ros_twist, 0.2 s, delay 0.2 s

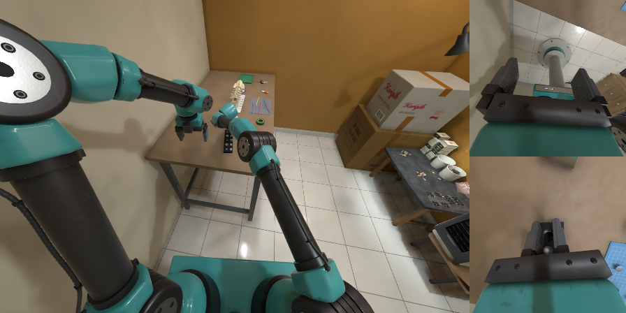R 898 91 59, 51 8 -86, 16 -99 1, 19. L 550 206 257, 0 0 -100, 0 -100 0, 94. Camera 49 4 699, 67 3 -74, 5 -100 0

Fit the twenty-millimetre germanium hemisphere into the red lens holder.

right_twist: {linear: {x: -0.001, y: -0.192, z: 0.004}, angular: {x: 0.00, y: 0.00, z: 0.00}}
right_gripper: {position: 0.016}
left_twist: {linear: {x: 0.000, y: 0.000, z: 0.000}, angular: {x: 0.00, y: 0.00, z: 0.00}}
left_gripper: {position: 0.094}
